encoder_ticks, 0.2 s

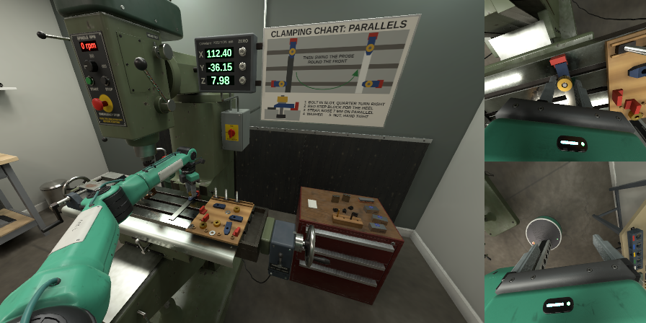R joints 162 71 -124 111 -57 115 -140, 393 -423 380, 0 0 -100, 0 -100 0, 110. L joints 72 61 -63 54 76 -94 158, 639 671 42, 0 1 -100, -22 -98 -1, 37. Torso joints 678. Base. Head 32 24. Camera 133 50 553, 77 48 -41, 53 -85 0
3889,2858,638,3306,1396,3360,457,110,2868,2738,1335,2660,2911,980,3844,37,678,0,0,2048,2412,2320

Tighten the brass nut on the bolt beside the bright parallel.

3889,2858,638,3307,1396,3360,457,110,2866,2739,1336,2663,2910,982,3852,37,678,0,0,2048,2412,2320
